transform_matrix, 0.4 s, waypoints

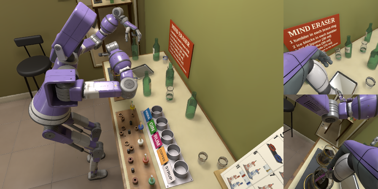R 337 168 189, -1 6 -100, 8 100 6, 0, tips 15 37 124, 16 53 126, 6 45 64, -10 42 57. L 520 311 272, -12 -39 -91, -95 31 0, 74, tips 15 -2 124, 23 -91 126, 7 -91 126, -10 -40 66. Base. Camera 281 -986 956, 15 71 -69, 97 -25 -4
right matrix: -0.997 0.077 -0.009 0.337 0.076 0.995 0.060 0.168 0.014 0.059 -0.998 0.189; gripper: 0.000; thumb: 0.015 0.037 0.124; index: 0.016 0.053 0.126; middle: 0.006 0.045 0.064; ring: -0.010 0.042 0.057
left matrix: -0.286 -0.950 -0.124 0.520 -0.866 0.312 -0.392 0.311 0.411 -0.004 -0.912 0.272; gripper: 0.074; thumb: 0.015 -0.002 0.124; index: 0.023 -0.091 0.126; middle: 0.007 -0.091 0.126; ring: -0.010 -0.040 0.066
base: 0.000 0.000 0.000

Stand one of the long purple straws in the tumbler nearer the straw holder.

right matrix: -0.997 0.077 -0.009 0.339 0.076 0.995 0.060 0.168 0.013 0.059 -0.998 0.161; thumb: 0.016 0.045 0.122; index: 0.017 0.045 0.123
left matrix: -0.286 -0.950 -0.125 0.520 -0.866 0.312 -0.392 0.312 0.411 -0.004 -0.912 0.271
